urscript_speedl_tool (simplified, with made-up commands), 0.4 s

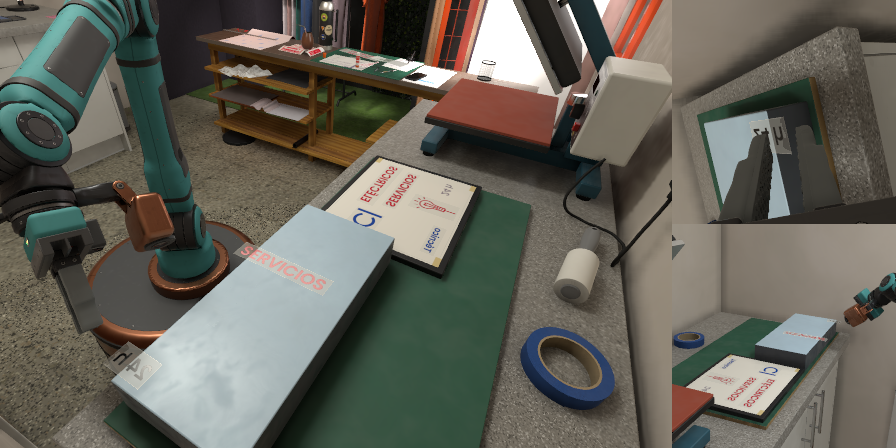R -271 367 259, 44 66 -61, -61 72 34, 19. Camera 474, 3 63 78, 100 -5 0

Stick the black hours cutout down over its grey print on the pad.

speedl(in_tool([-0.014, -0.004, 0.037, 0.22, 0.01, 0.06]), a=5)
rq_move(211)
